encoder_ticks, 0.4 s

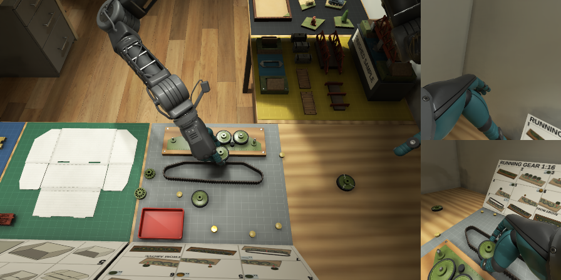R joints 34 49 -44 101 64 -51 29, 559 -165 68, -12 43 -90, 97 25 0, 28, tips 15 16 125, 15 74 125, 7 45 62, -10 43 56. L joints 57 21 -29 90 15 -72 86, 750 165 371, 59 -51 -63, -73 -67 -15, 96, tips 15 12 123, 21 -106 124, 4 -106 125, -13 -107 122. Torso joints 494. Base. Camera 926 -165 748, -52 -3 -86, -2 100 -2
2436,2603,1544,3202,2780,1470,2377,28,15,16,125,15,74,125,7,45,62,-10,43,56,2695,2291,1714,3076,2216,1223,3022,96,15,12,123,21,-106,124,4,-106,125,-13,-107,122,494,0,0,2048

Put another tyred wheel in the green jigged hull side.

2308,2777,1598,3345,2846,1549,2384,13,16,35,122,17,56,121,7,45,62,-10,43,56,2696,2291,1713,3075,2216,1224,3022,96,15,12,123,21,-106,124,4,-106,125,-13,-107,122,494,0,0,2048
